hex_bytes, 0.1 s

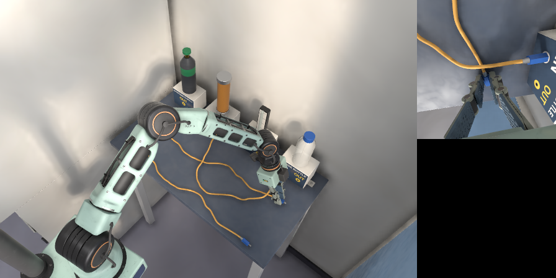R 249 1143 555, 28 94 -18, 55 0 84, 14. Base. Camera 1167, 0 82 58, 100 0 0

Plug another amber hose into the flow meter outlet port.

7D880D7957DA800795FFF800800800
